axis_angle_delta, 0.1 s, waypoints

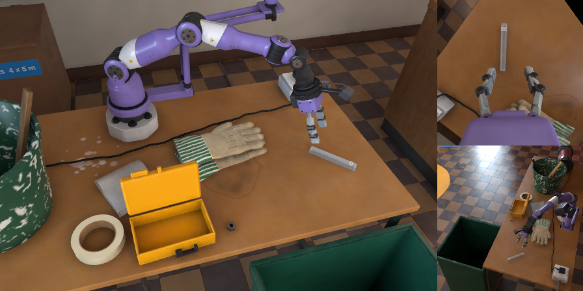R 265 455 105, 23 32 -92, 75 -66 -4, 54. Camera 866 20 724, -69 20 -70, 26 96 1

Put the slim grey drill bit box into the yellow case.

position: 0.7 4.1 -4.4; rotation: 0.28 -0.40 0.87 8.6
